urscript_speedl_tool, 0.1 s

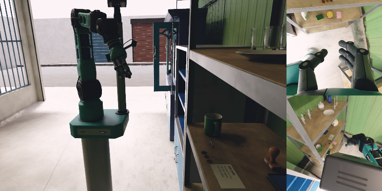R -72 144 839, 36 86 -35, -24 -28 -93, 24, tips 0 -22 122, 19 16 123, 0 16 123, -19 16 123. Camera 458, -1 27 96, 100 2 0

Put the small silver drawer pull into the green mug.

speedl(in_tool([0.105, -0.019, 0.157, 0.19, 0.20, -0.63]), a=5)
rq_move(216)
set_thumb([0.000, -0.068, 0.029])
set_index([0.000, 0.054, 0.020])
set_middle([0.000, 0.054, 0.020])
set_ring([0.000, 0.054, 0.020])
